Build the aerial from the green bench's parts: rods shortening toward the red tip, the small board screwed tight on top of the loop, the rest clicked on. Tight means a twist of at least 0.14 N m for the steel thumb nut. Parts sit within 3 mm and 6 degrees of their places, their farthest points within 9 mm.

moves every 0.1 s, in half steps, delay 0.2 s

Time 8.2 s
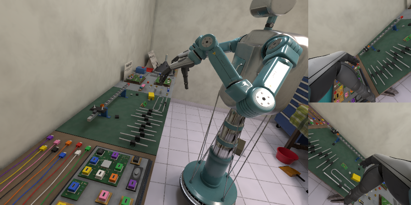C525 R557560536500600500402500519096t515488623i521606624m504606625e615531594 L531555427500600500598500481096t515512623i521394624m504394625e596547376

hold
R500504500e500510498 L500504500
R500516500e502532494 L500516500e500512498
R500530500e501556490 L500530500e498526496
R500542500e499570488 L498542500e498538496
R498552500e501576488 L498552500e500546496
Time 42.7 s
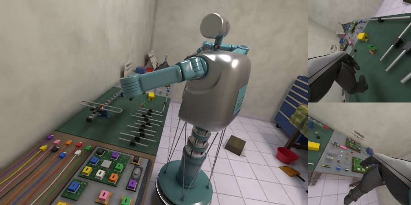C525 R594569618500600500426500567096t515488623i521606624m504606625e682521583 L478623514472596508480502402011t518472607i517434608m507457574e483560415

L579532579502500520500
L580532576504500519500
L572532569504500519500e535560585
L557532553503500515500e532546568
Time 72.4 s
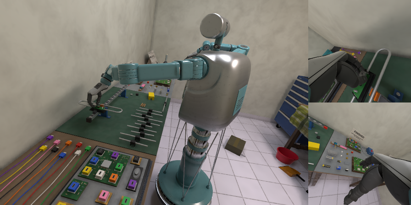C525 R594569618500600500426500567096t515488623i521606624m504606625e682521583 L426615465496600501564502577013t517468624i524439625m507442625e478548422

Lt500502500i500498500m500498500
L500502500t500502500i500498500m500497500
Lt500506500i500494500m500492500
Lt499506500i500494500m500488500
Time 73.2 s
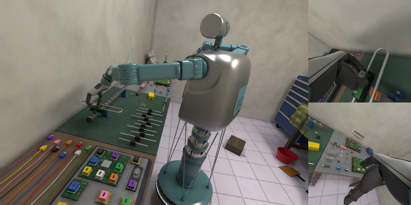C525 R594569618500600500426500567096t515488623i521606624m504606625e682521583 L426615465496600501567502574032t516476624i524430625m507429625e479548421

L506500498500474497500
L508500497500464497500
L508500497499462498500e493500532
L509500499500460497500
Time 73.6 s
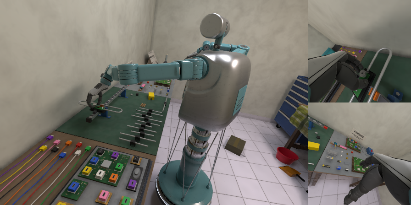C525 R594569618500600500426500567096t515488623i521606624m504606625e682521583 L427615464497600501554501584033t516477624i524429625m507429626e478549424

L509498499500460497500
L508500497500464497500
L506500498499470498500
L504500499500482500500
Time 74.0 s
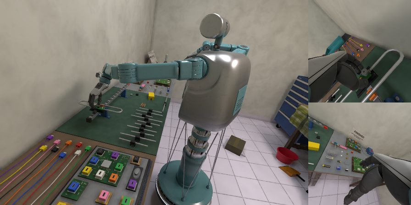C525 R594569618500600500426500567096t515488623i521606624m504606625e682521583 L428615464499600501529500596033t516477624i524429625m507429626e477550430

L502500499500492500500
hold
Lt499499501i500501501m500503500
Lt499496501i500504501m500506500
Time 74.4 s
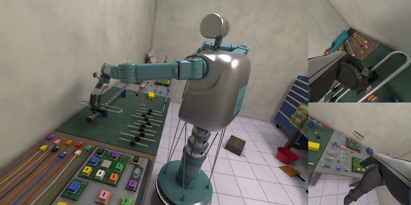C525 R594569618500600500426500567096t515488623i521606624m504606625e682521583 L429615464499600501520500598033t516477624i524429625m507429626e477550432

hold
Lt500498500i500502500m500501500
Lt501494499i499504499m500503499
Lt500497500m500501500
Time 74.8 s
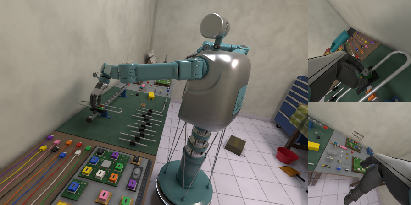C525 R594569618500600500426500567096t515488623i521606624m504606625e682521583 L429615464499600500520500598025t515474625i524432626m507434626e477550432

Lt500495499i500504499m500503499
Lt501490497i500505499m500505498
Lt500501500i500500501m500499500
Li500498501m500498501
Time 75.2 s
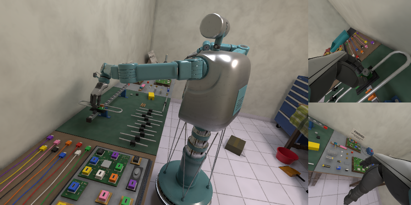C525 R594569618500600500426500567096t515488623i521606624m504606625e682521583 L429615464499600500520500598015t516467623i524437625m507438624e477550432

hold
hold
L491500518
L478502535
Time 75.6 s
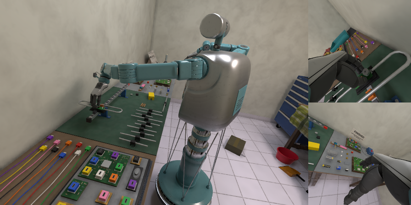C525 R594569618500600500426500567096t515488623i521606624m504606625e682521583 L429615464499600500520500598020t515470624i524436626m507436625e477550432

L468502535
L462500522i500505499
L459500507i500506498
L464500491i500502499m500509497
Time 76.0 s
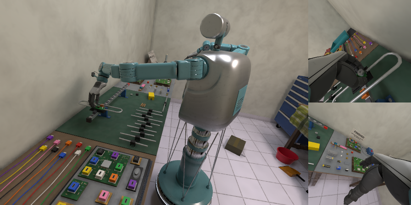C525 R594569617500600500426500567096t515488623i521606624m504606625e682521583 L425615467500600500519500598025t515471624i524432626m506429627e477551439

L489500471m500508497
L514498456m500502500
L534500464m500499501
L541500481e501490453
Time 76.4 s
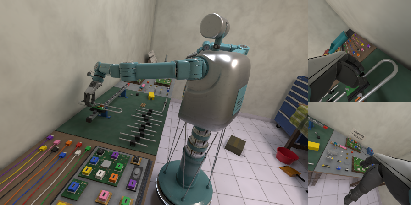C525 R594569618500600500426500567096t515488623i521606624m504606625e682521583 L421615463499600500521500598019t515471624i524436625m507437624e477551438

L540502501
L535502515t493496499
L515502529t492492499
L489502540t495494499
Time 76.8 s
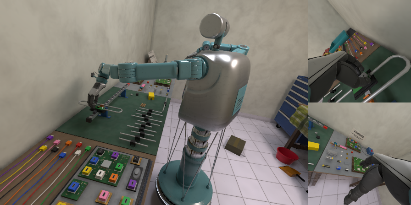C525 R594569618500600500426500567096t515488623i521606624m504606625e682521583 L427615463499600501521499598025t520476625i524436625m506436625e477550432

L469502536t498499500
L460500523t500501500
L459498507i499505499
L464500491m500509497
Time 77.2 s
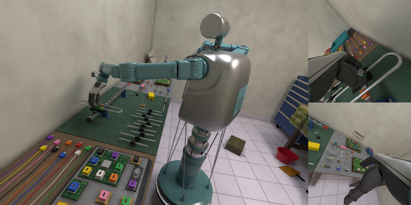C525 R594569617500600500426500567096t515488623i521606624m504606625e682521583 L424615468500600500520500598023t514470624i524435625m506429627e477551441

L488500472i500500501m500508497
L515500458m500502499
L534500464i500499500m500499501
L541500481
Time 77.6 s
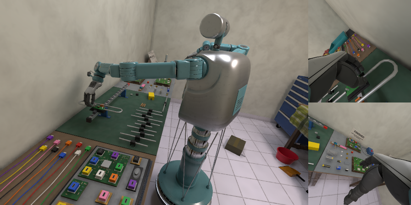C525 R594569618500600500426500567096t515488623i521606624m504606625e682521583 L420615465500600500520500598019t515471624i524436626m506437624e477551442

L540502501
L536502514t493495499
L514502527t492492499e497498524
L487500541t496495499
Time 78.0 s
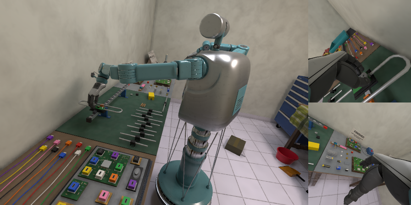C525 R594569618500600500426500567096t515488623i521606624m504606625e682521583 L428615463499600501520500598023t517474625i524435625m506436625e477551432

L469500536t499499500
L462500522t501501500i500504500
L459500507i500506499
L464500491m501508497
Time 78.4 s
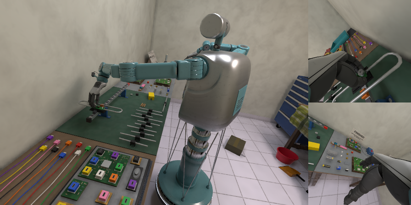C525 R594569617500600500426500567096t515488623i521606624m504606625e682521583 L425615467500600500520500598024t514470624i524432626m506430627e477551439

L488500472i500501500m500508497
L514498456i500499500m500502499
L534500464m500499500
L541500481m500498501
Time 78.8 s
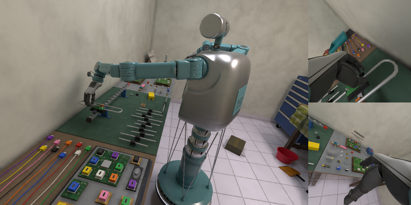C525 R594569618500600500426500567096t515488623i521606624m504606625e682521583 L421615463499600500521500598019t515471624i524436625m506437624e477551438

L541502503t495498499
L536502516t490496499
L514502527t492493499
L487502541t496495499
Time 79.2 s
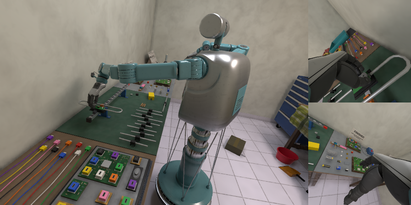C525 R593569618500600500426500567096t515488623i521606624m504606625e682521583 L427615463499600501520500598025t520476625i524436625m507435625e477550432

L469500536t499499500
L462498522500502500500
L460500506t501501500i499506499m500505498
L464502491i499502500m500509497e500492517
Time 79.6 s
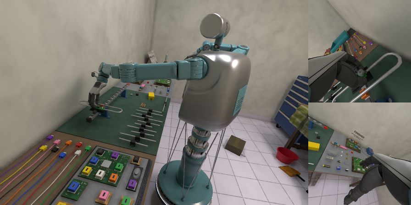C525 R594569617500600500426500567096t515488623i521606624m504606625e682521583 L424615468500600500520500598024t514470624i524434625m506428627e477552441

L487500470m500508497
L514498456i500499500m500502500
L534500464m500499501
L542500483
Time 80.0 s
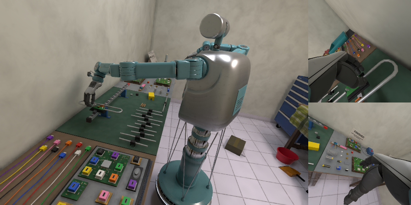C525 R594569618500600500426500567096t515488623i521606624m504606625e682521583 L421615463499600500521500598019t515471624i523436625m506437624e476550438

L541502503
L538502513t493496500
L523502508t492493499
Lt495495499
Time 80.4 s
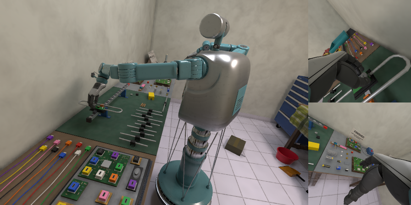C525 R594569618500600500426500567096t515488623i521606624m504606625e682521583 L428615463499600500521500598023t518474625i524436625m506436625e477550432

Lt498499500
hold
Lt501501500
L495498511
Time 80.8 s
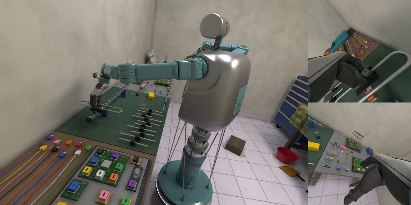C525 R593569618500600500426500567096t515488623i521606624m504606625e682521583 L429615463499600500521500598019t514470624i524436625m506436625e477550432

L485500530t501500500
L473500538500500497500
L465500530
L460500516i500506499
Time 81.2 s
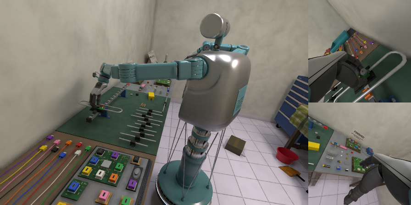C525 R594569617500600500426500567096t515488623i521606624m504606625e682521583 L426615467501600499520501598024t515471624i524431626m506434626e477551438

L458502500m501508498
L475502481i500501500m500510497
L503500462
L525498458m500501500
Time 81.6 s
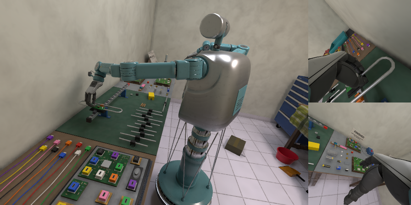C525 R594570618500600500426500567096t515488623i521606624m504606625e682521583 L419615467501600500521500598020t515471624i524436625m507436625e477551444

L539500473m500498501e500490441
L541500493
L540502509
L525502522t493495499
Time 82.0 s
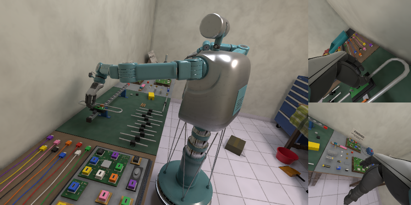C525 R593569618500600500426500567096t515488623i521606624m504606625e683521583 L424615462500600501521499598023t524474625i524436625m506437625e477550434

L500500534t493493498
L477500540500500500500t497498499
L465500530t499500500
L460500516i499506499m500502499
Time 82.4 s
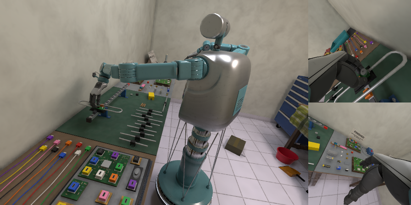C525 R594569617500600500426500567096t515488623i521606624m504606625e682521583 L427615466500600500520500598021t514470624i524432626m506436626e477550435

L458502500
L475502481t501500500i500501500m500509497
L503498462i500499500m500506498
L526498460m500501500
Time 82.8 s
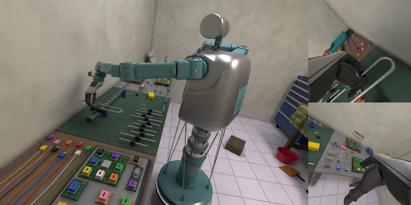C525 R593569618500600500426500567096t515488623i521606624m504606625e682521583 L419615468501600500521500598020t514471624i523437625m506434626e477551444

L538500474m500499501
L540502494m500498501
L540502509
L527502521t493495499e500496510
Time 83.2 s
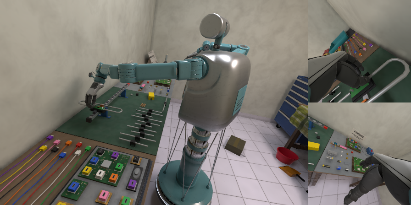C525 R593569618500600500426500567096t515488623i521606624m504606625e683521583 L424615462499600501521499598023t523474625i524436625m506437625e477551434

L500500534t493494499
L477500540t498498500
L465502530t499500500
L460500516t501501500i500506499
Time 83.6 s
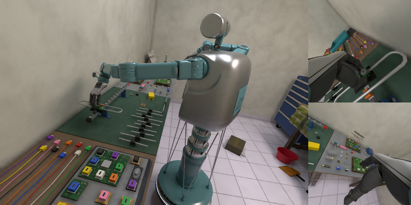C525 R593569617500600500426500567096t515488623i521606624m504606625e682521583 L426615467500600500520500598023t514470624i524431626m506434626e477550438

L458500500i500504499m501507498
L475502481i500501500m500509497
L501500463m500506498
L526500460m500501500
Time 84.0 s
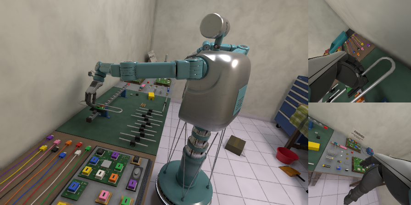C525 R593570618500600500426500567096t515488623i521606624m504606625e682521583 L419615467501600500521500598020t515471624i524436625m507436625e477551443

L539500473m500499501
L541500493
L540502509m500499500
L524502520t493494499
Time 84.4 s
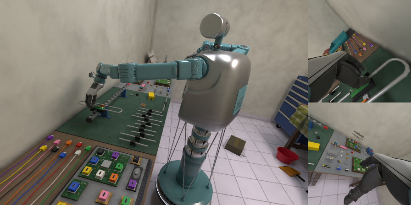C525 R593569618500600500426500567096t515488623i521606624m504606625e683521583 L425615462499600501521499598025t523476625i524436625m506436625e477550433

L498500536t494493499
L477500540t498498500
L465500530t500499500
L460500516t501501500
